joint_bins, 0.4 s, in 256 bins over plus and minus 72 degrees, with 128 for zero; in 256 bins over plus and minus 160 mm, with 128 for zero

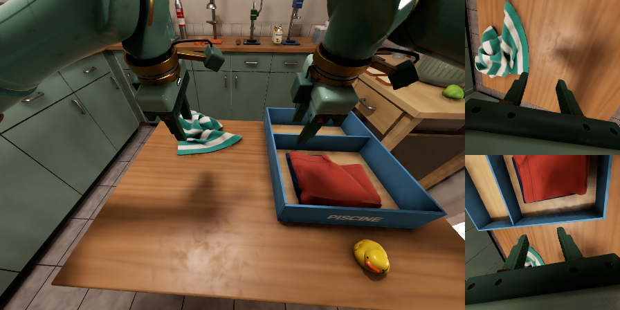R joints 122 35 -77 112 -130 128 121, 510 -126 201, 25 1 -97, -97 -2 -25, 50. L joints 118 34 -71 113 142 -134 38, 509 127 199, 26 -1 -96, -96 1 -26, 50. Torso joints 165. Base. Head 3 46. Camera 230 5 397, 70 4 -72, 5 -100 0

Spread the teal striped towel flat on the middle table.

128 128 128 128 128 128 128 116 128 128 128 128 128 128 128 116 128 130 208 128 128 128
